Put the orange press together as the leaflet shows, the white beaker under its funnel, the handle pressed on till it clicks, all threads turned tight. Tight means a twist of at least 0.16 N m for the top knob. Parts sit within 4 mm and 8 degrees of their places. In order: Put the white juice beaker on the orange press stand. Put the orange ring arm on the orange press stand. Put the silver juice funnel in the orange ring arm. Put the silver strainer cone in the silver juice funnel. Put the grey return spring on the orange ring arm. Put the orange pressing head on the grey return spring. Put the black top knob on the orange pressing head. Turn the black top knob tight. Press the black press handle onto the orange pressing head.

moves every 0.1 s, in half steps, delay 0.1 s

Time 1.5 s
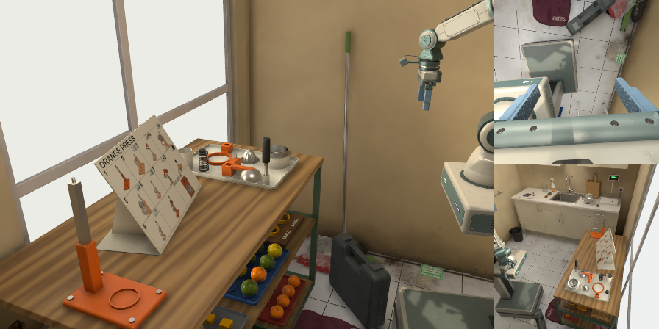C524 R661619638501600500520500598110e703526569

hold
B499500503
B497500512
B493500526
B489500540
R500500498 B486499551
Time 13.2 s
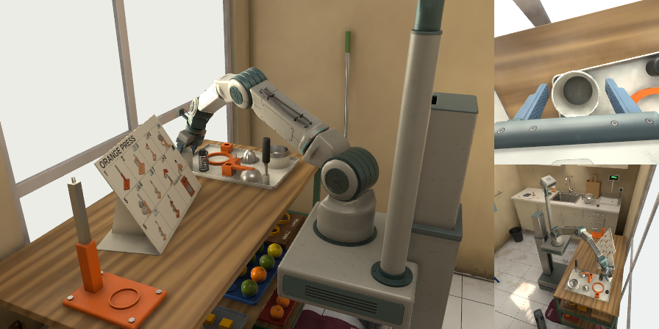C524 R437668638463590523553500585082e501581556

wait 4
R500500500500500500493
hold
hold
R500480500
R500458500
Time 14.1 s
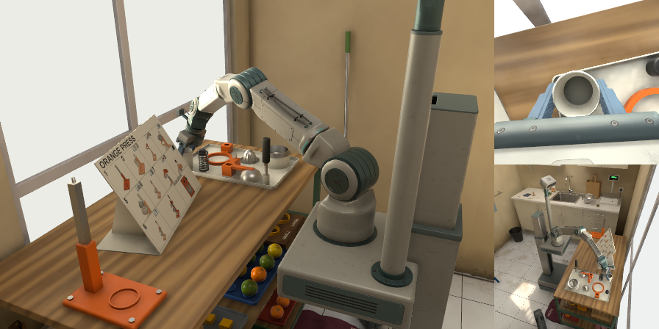C524 R437667638463590523553500585056e501580556

R501428496500498502500
R504410491
R511398480500496500500e512442466
R514398466500494498500
R518406447500494500500
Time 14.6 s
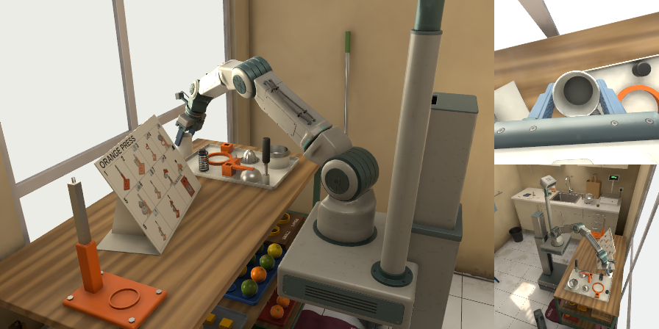C524 R438649636462590522552500586056e504571551

R526420432500494500500
R530438414500492500500
R530456402500490498500
R530474396500488498500
R528486394498488500500
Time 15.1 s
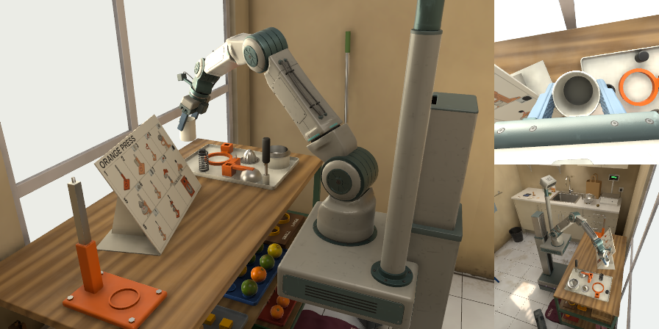C524 R446629614461590520545500589056e516546531

R527498391498490500500
R525504391500490498500
R523510390500490498500
R521514390498490500500
R519518391498490500500
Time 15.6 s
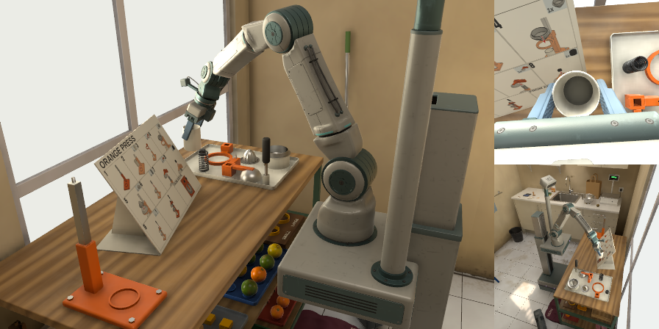C524 R452629588459590517537499593056e526536518

R517518391500490500500
R513520390500488500500
R513524390500488500500
R510526392498490498500
R506526391498490498500
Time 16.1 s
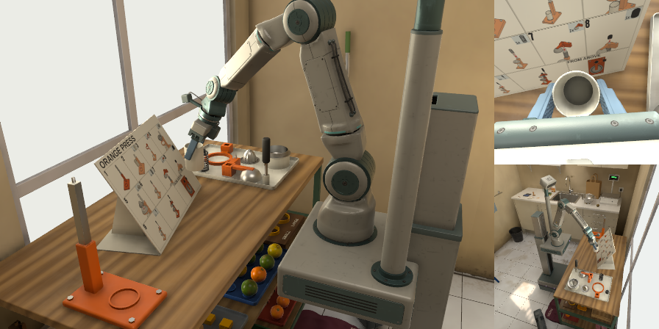C524 R457635556457590512527500596056e538529506

R502526392500490500500
R502526392500490500500
R498526391498490500500
R494526392498488500500
R490528391500488500500
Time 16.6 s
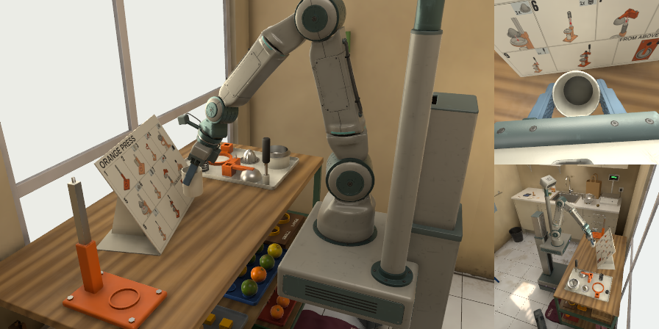C524 R457642530457590508519500598056e541528500

R488526391500490500500
R484524392500490500500
R479524393500490500500
R473522393500490500500
R469518392500490500500
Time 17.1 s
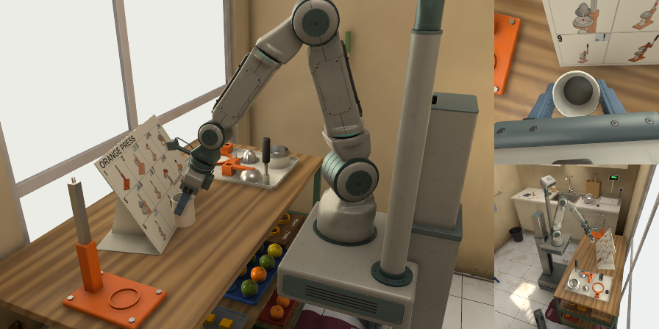C524 R453649498456590504508499600056e534530488

R465514394498492500500
R462512397498494502500
R461508403500496502500
R461506409500496500500
R469502427
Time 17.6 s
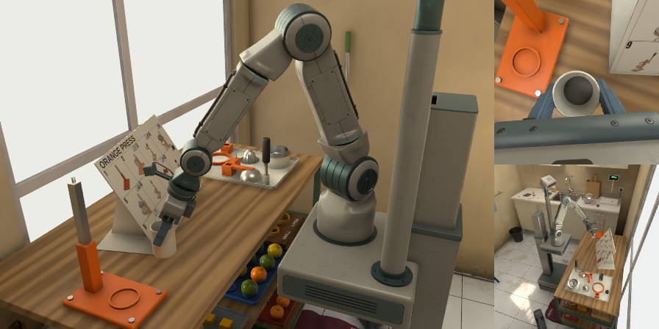C524 R443653471456590501502500600056e527535471

R478500452
R489500475
hold
hold
hold
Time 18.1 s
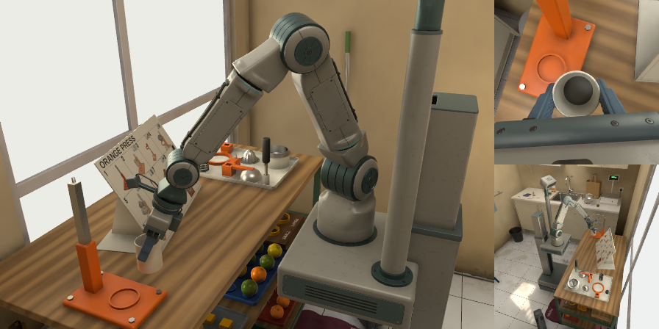C524 R439653461456590501502500600056e525537467

hold
hold
R488500489e497508485
R475502474
R461506456498500500500
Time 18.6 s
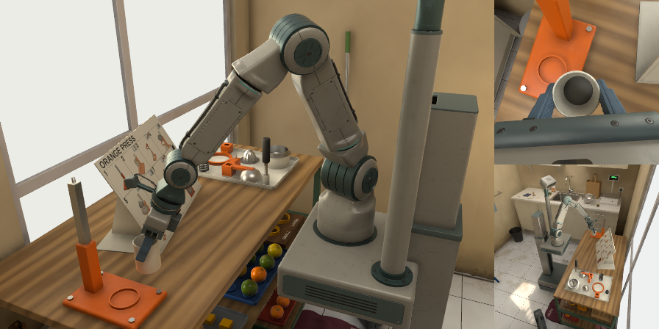C524 R438653460456590501502500600056e525538466

R452512450
R452526450498500500500
R459540454
R474544471
R488540489
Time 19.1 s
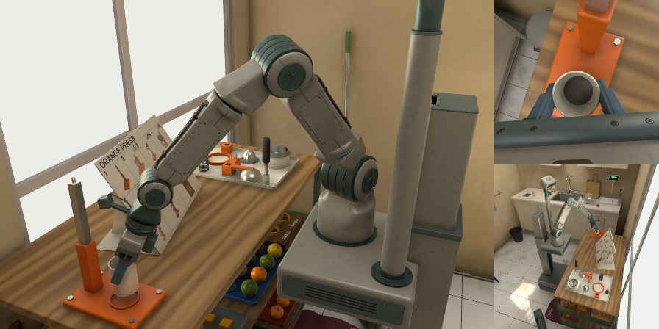C524 R426661447457590500502501600056e515548455

R497532497
R500522500
R502516500
hold
hold
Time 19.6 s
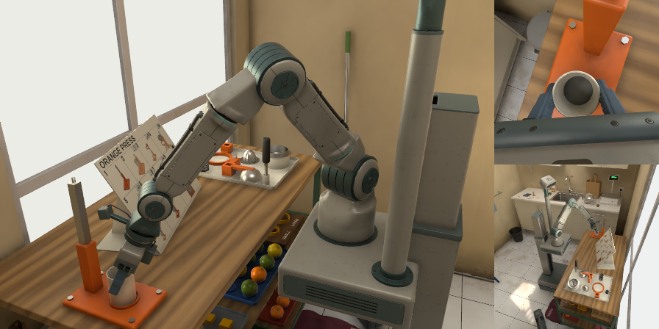C524 R426664447455589499502502600056e513550455

R500500500
R500486500
R500474500
R500468500
R500480500
